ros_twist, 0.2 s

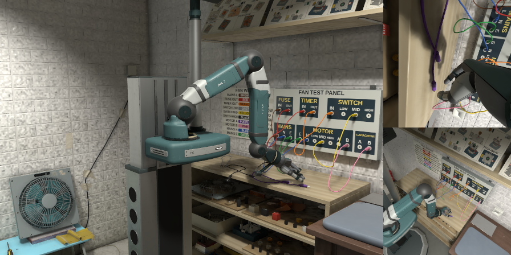R 290 463 38, 74 32 -59, -39 92 0, 13, tips 15 27 124, 15 66 125, 6 44 74. Base. Camera 1095 -803 457, -76 63 -14, 64 77 -1

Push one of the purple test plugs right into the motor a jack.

twist: {linear: {x: 0.022, y: 0.010, z: -0.076}, angular: {x: 0.00, y: 0.00, z: 0.00}}
gripper: {position: 0.013}
thumb: {thumb_x: 0.000, thumb_y: 0.000, thumb_z: 0.000}
index: {index_x: 0.000, index_y: 0.000, index_z: 0.000}
middle: {middle_x: 0.000, middle_y: 0.000, middle_z: 0.000}
cmd_vel: {linear: {x: 0.000, y: 0.000}, angular: {z: 0.00}}
